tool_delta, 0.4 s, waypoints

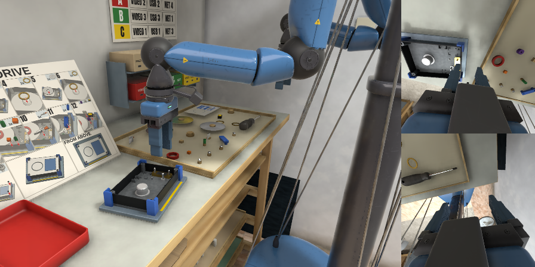R 331 207 1103, 0 100 0, 54 0 84, 94. L -92 282 635, 0 100 0, 37 0 93, 38. Base. Camera 360, 1 36 93, 100 -2 0

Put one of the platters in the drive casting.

R500501500 L578630497499500548556 B500500500
